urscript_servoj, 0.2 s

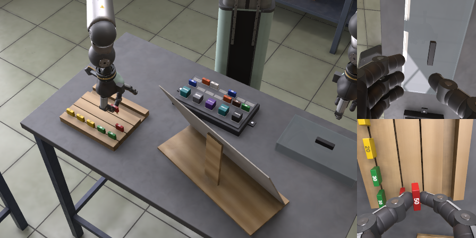R joints 91 49 -119 72 -66 12 -38, 559 -430 963, -6 2 -100, -89 46 7, 3, tips 0 -12 144, 23 85 142, 0 9 146, -23 85 143. L joints 105 33 -124 82 -70 17 -69, 588 277 1056, -6 3 -100, 89 -45 -7, 29, tips 0 24 145, 23 -23 147, 0 -23 147, -23 -23 147. Torso joints 891. Base. Camera 1553 -99 2075, -65 -8 -76, -11 99 -1
servoj([1.5904, 0.8577, -2.0815, 1.2577, -1.1442, 0.2044, -0.6678]) # right
rq_move(248) # right
set_thumb([0.000, -0.012, 0.144]) # right
set_index([0.023, 0.085, 0.142]) # right
set_middle([0.000, 0.009, 0.146]) # right
set_ring([-0.023, 0.085, 0.143]) # right
servoj([1.8252, 0.5812, -2.1580, 1.4334, -1.2223, 0.2907, -1.2115]) # left
rq_move(195) # left
set_thumb([0.000, 0.024, 0.145]) # left
set_index([0.023, -0.023, 0.147]) # left
set_middle([0.000, -0.023, 0.147]) # left
set_ring([-0.023, -0.023, 0.147]) # left
set_torso([0.891])
set_base([0.000, 0.000, 0.0000])

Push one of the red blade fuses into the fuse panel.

servoj([1.6202, 0.8871, -2.0765, 1.4360, -1.1521, 0.1451, -0.5372]) # right
rq_move(255) # right
set_thumb([0.000, -0.001, 0.139]) # right
set_middle([0.000, -0.008, 0.138]) # right
set_ring([-0.023, 0.083, 0.143]) # right
servoj([1.8280, 0.5814, -2.1577, 1.4337, -1.2245, 0.2926, -1.2123]) # left
set_thumb([0.000, 0.025, 0.145]) # left
set_torso([0.889])
set_base([0.000, 0.000, 0.0003])
